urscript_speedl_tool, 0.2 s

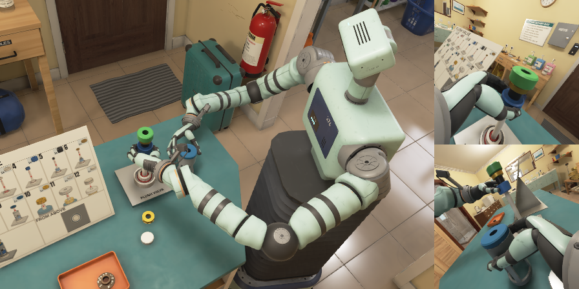R 51 1012 797, 35 26 -90, -93 0 -37, 72, tips 13 -2 105, 18 83 106, 3 83 105. L -79 915 730, -12 43 90, 99 1 12, 37, tips 13 -13 104, 18 -63 105, 3 -63 105. Base. Camera 1105, 11 76 64, 99 -15 0

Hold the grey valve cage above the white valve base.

speedl(in_tool([-0.001, -0.002, 0.022, 0.00, 0.00, 0.00]), a=5) # right
rq_move(85) # right
set_thumb([0.001, 0.031, 0.001]) # right
set_index([0.000, -0.030, 0.001]) # right
set_middle([0.000, -0.033, 0.001]) # right
speedl(in_tool([-0.046, -0.002, 0.022, 0.00, 0.00, 0.00]), a=5) # left
rq_move(183) # left
set_thumb([0.000, 0.000, 0.000]) # left
set_index([0.000, 0.000, 0.000]) # left
set_middle([0.000, 0.000, 0.000]) # left
set_base([0.000, 0.000, 0.00])
